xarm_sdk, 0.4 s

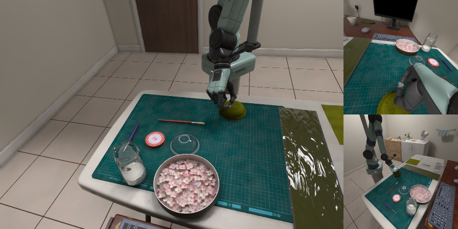R 270 342 63, -16 39 -91, 93 36 -1, 8, tips 18 29 106, 18 61 108, 6 44 68, -10 42 60, -21 41 55. Camera 690 776 562, -30 -69 -66, -87 48 -10
arm.set_servo_cartesian([270.3, 342.2, 63.3, -179.3, -25.0, 111.0])
arm.set_gripper_position(71)
arm.move_thumb(17.9, 29.1, 106.0)
arm.move_index(18.0, 60.8, 107.6)
arm.move_middle(6.3, 43.5, 67.8)
arm.move_ring(-9.6, 41.7, 60.3)
arm.move_little(-21.1, 40.7, 54.6)

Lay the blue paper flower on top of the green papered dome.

arm.set_servo_cartesian([226.3, 321.4, 59.3, -180.0, -32.0, 119.6])
arm.set_gripper_position(48)
arm.move_thumb(17.9, 31.1, 105.0)
arm.move_index(18.1, 58.5, 106.5)
arm.move_middle(6.3, 43.5, 66.7)
arm.move_ring(-9.8, 41.1, 60.0)
arm.move_little(-21.1, 40.7, 53.6)
